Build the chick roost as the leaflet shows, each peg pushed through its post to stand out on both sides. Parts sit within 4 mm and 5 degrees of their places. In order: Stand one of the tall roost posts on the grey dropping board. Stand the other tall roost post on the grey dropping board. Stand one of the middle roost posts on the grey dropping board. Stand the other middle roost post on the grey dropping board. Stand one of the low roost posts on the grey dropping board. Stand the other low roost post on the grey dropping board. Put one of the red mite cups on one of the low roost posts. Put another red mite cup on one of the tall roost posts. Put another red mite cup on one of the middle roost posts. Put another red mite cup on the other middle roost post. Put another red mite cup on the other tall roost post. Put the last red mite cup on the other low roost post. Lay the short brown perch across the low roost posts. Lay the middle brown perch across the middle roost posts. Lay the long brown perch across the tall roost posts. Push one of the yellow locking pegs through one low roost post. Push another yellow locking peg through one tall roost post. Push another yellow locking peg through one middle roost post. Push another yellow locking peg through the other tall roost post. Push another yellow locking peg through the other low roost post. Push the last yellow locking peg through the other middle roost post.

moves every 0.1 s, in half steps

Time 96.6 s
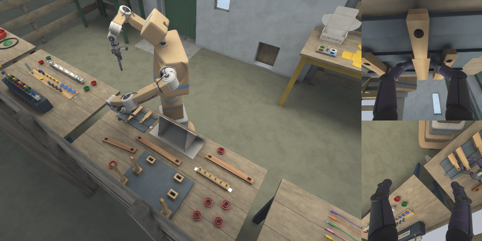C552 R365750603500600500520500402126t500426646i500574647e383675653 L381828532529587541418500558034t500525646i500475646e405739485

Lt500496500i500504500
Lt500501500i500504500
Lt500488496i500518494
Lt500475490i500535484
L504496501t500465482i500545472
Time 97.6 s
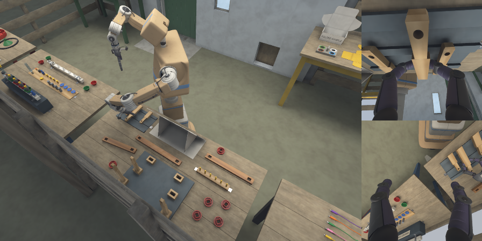C552 R365750603500600500520500402126t500426646i500574647e383675653 L381823532528587541418500558027t500521645i500478646e405736483

L503456500
L504468498
L504486501
hold
hold
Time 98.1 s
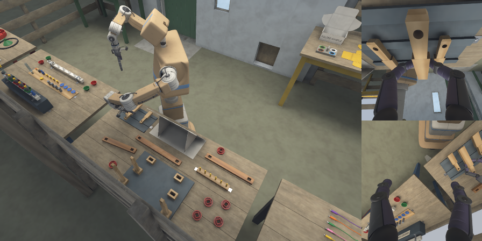C552 R365750603500600500520500402126t500426646i500574647e383675653 L381818532529587541418500558027t500521645i500478646e405733480

hold
hold
hold
L504498501
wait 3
L500476486492500506500
L495452470485502513500e499454472
L492430454479504519500e502430460
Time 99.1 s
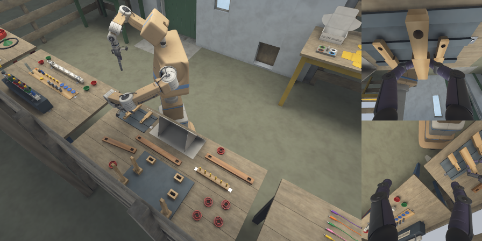C552 R365750603500600500520500402126t500426646i500574647e383675653 L380814529525590536419499558027t500521645i500478646e405729477

L490420444475506520500e501416467
L484416438472506523500e505406474
L481420438471506522500e505406486
L478426435471506522500e510410493
L477434434471506525500e514422494
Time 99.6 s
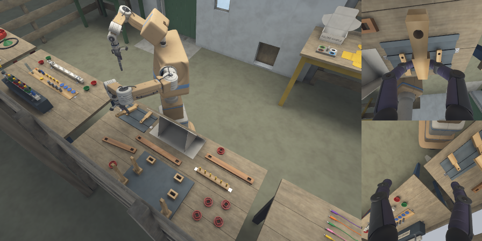C552 R365751603500600500520500402126t500426646i500574647e383675653 L375795513507599513422497563027t500521645i500478646e408707470

L479448438474506522500e514438497
L480458443476506519500e511446503
L483474454482504516500e507466504
L485482464485504513500e506478503
L492492479
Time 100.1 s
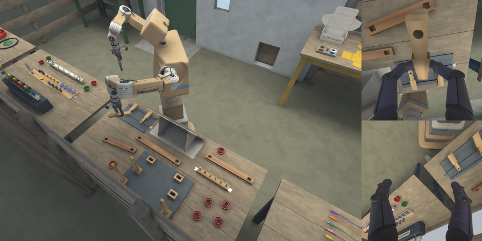C552 R365751603500600500520500402126t500426646i500574647e383675653 L369786499490599495425496566027t500521645i500478646e411695468

hold
L503498500499500501500
hold
hold
hold
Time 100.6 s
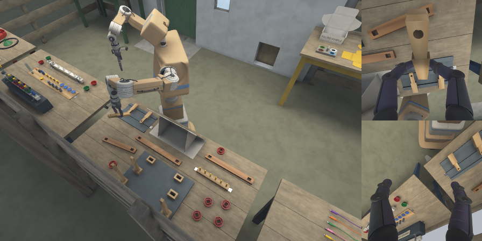C552 R365750603500600500520500402126t500426646i500574647e383675653 L368786498489599493426496567027t500521645i500478646e411694469

B496505503
B488515509
B480525516
B473534522
L510496493 B468540526
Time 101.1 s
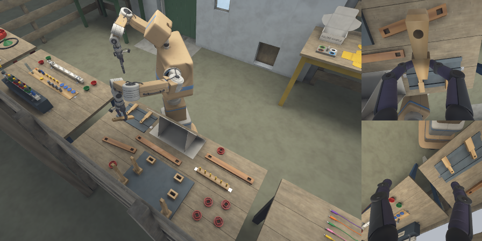C552 R372750592500600500524500403126t500426646i500574647e389675642 L380786487489599493423496564027t500521645i500478646e425694458

B465543528
B464543528
B467540526
B472534522
B478527518
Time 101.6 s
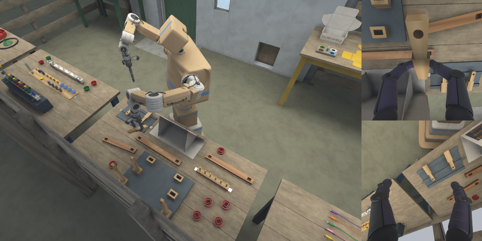C552 R393750567500600500533500406126t500426646i500574647e404675619 L410786463490599492418496557027t500521645i500478646e456694440

B487517511
B494508505
B495509505
B490518511
B483530518
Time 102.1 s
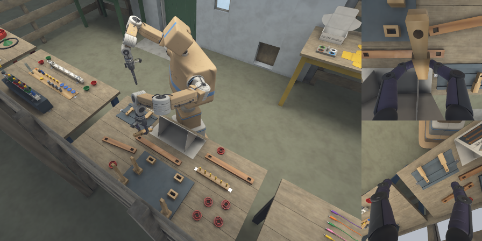C552 R397751560501600500536499407126t500426646i500574647e409675610 L419786457491599491416497554027t500521645i500478646e468694433

B478538523
Lt500468484i500547471 B473545527
B472547528
B473546527
B475542525
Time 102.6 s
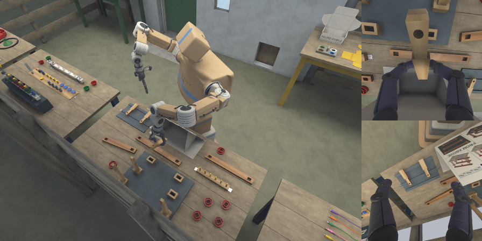C552 R420750533500600500545500410126t500426646i500574647e424675586 L450786433491599491411496546027t500521645i500478646e499694415

B479535521
B484527517
B492515509
hold
hold
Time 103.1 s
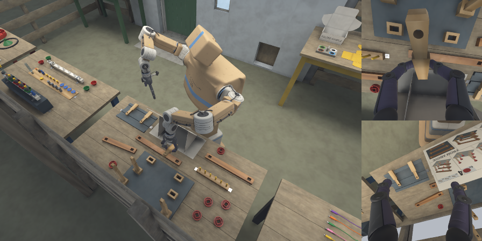C552 R431750521500600500549501413126t500426646i500574647e433675575 L466786422491599490409496541027t500521645i500478646e515694407

hold
hold
hold
hold
hold
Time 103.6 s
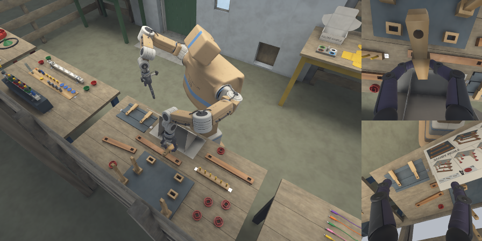C552 R430750521500600500549500413126t500426646i500574647e433675574 L466786422491599490409496541027t500521645i500478646e515694407

hold
hold
hold
L507496481492502503500
L509496459483504509500
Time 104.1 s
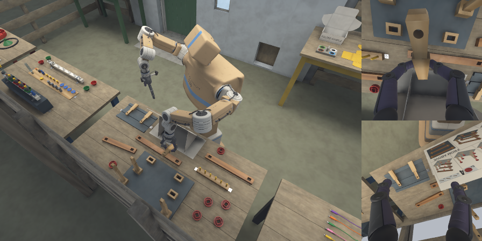C552 R430750521500600500549500413126t500426646i500574647e433675575 L465786421491599488409496542027t500521645i500478646e515694407

L511498439473504513500
L511498428468506516500
L512498420465506516500
L512498420467506518500
L513500422464506518500
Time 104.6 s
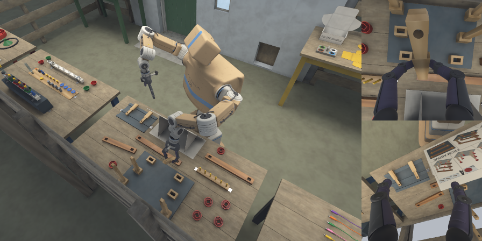C552 R430750521500600500549500413126t500426646i500574647e433675575 L467786402476590464412496547027t500521645i500478646e521694402

L513500422464506518500
L513500419464506518500
L512498418465506516500e529538472
L512500420465506516500e542556465
L512502420465508519500e557562460
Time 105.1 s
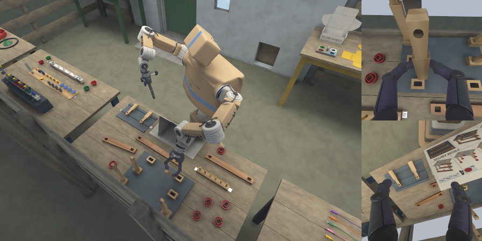C552 R430750521500600500549500413126t500426646i500574647e433675575 L469786380461571441415498553027t500521645i500478646e529702395

L512504420465508519500e568562460
L512504426468506516500e573552470
L510516452476502511500e549548480
L507528484e522538494
L501526501e507526498
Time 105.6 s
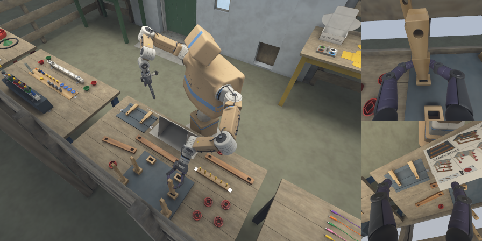C552 R430750521500600500549500413126t500426646i500574647e433675575 L471790364452551429417501556027t500521645i500478646e543715389

L499516507e501516499
L500506506
hold
hold
L500496503
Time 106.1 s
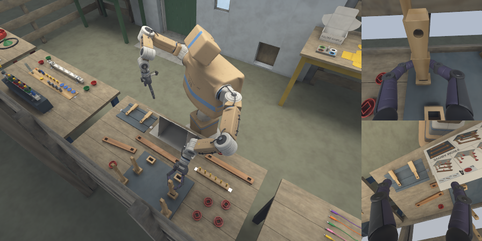C552 R430750521500600500549500413126t500426646i500574647e433675574 L471792364452551429417500556027t500521645i500478646e543717388

hold
L500500503
L500506503e499510501
L500508503e500514500
L500508503e500514500
L500506503
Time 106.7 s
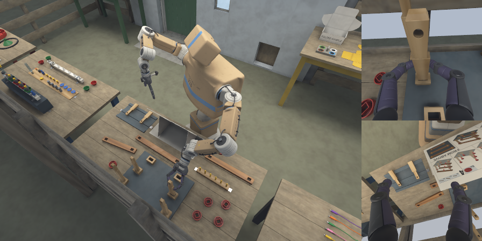C552 R430751521500600500549500413126t500426646i500574647e433675574 L471795364452551429417501556027t500521645i500478646e544719388

L500506503
L502508504
L502508504
L502508504
L502508504
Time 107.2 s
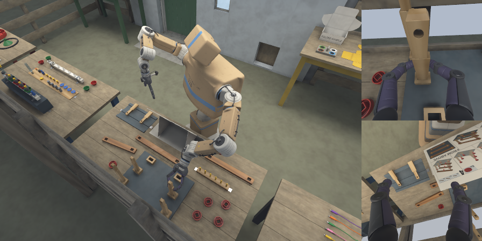C552 R430750521500600500549500413126t500426646i500574647e433675574 L471797365452551429417501556027t500521645i500478646e542720389

L500506503
L501506501e500510500
L501508501e503514500
L503508503e499510501
L502506504e496510504
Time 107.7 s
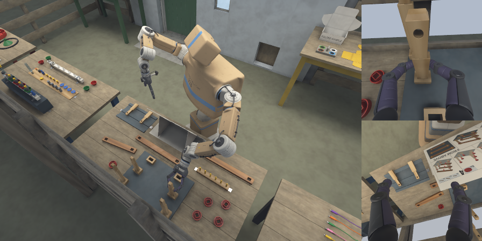C552 R430750521500600500549500413126t500426646i500574647e433675574 L471800364452551429417501556027t500521645i500478646e543722389

L502506504
L500508503
L500508503
L500508503
L502506504
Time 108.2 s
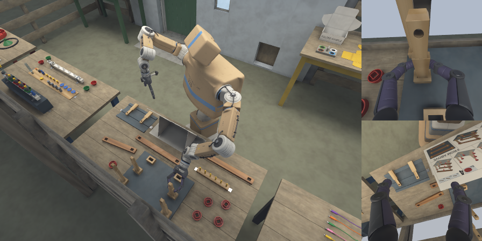C552 R430750521500600500549500413126t500426646i500574647e433675574 L470803364452551429417501556027t500521645i500478646e541723389

L502502504
L501496501
L501496501
hold
hold
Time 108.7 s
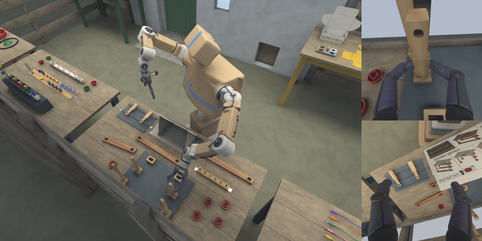C552 R430750521500600500549500413126t500426646i500574647e433675574 L471803364452551429417501556027t500521645i500478646e541723389

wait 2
Lt500478492i500534484
Lt500495499i500509498
Lt500501500i500499500
Lt500503500i500497500
Lt500506500i500494500
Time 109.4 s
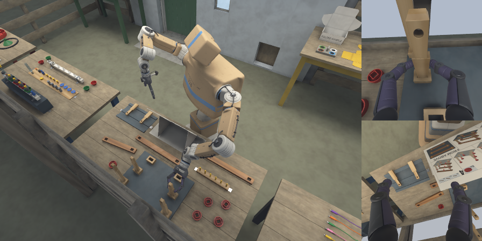C552 R430750521500600500549500413126t500426646i500574647e433675574 L471803364452551429417500556032t500524646i500476646e541723389

Lt500508500i500493500
Lt500506500
Li500497500
L504492507
L509482517
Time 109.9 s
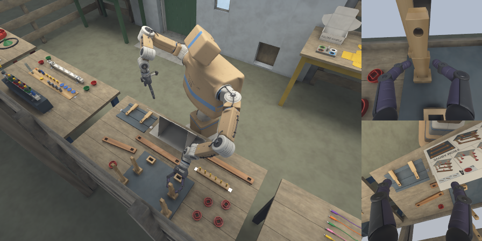C552 R430750521500600500549500413126t500426646i500574647e433675574 L471803365452551429417500556046t500532646i500469646e542723389

L515472528
L521462539500502500500
L515456548504508498500t500493500i500508500
L496456554510518495500t500489500i500512500
L476458554515528493500t500489500
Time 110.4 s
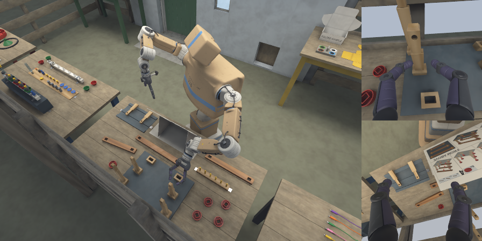C552 R430750521500600500549500413126t500426646i500574647e433675574 L473794375448554434421499562034t500526646i500475647e549722387

L466460556517534491500t500495499i500509498
L465458560518536490500t500500501i500501500
L466456565518534487500t500494498i500510497
L471450569517532485500t500501501i500499501
L475446573514530480500t500493498i500509497
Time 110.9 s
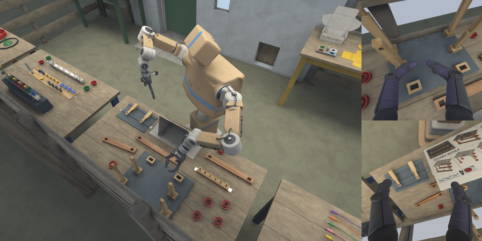C552 R430750521500600500549500413126t500426646i500574647e433675574 L465784391438568460443495582016t500518645i500485645e549714387

L481442575512528473500t500501501i500496502
L489438572510524469500e443428523
L500436566508520466500
L516438559506518464500e457424531
L531440554508518463500e474418533
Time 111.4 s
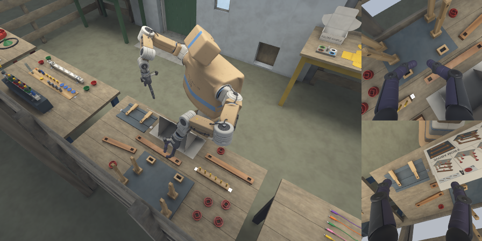C552 R430750521500600500549500413126t500426646i500574647e433675574 L464770408452585478460501592020t500519646i500482647e538697393

L544444550508520463500e488414536
L552448544506520464500e498420537
L559448542508522466500e507430534
L566452541508524466500e518436531
L570452539506526467500e519444529
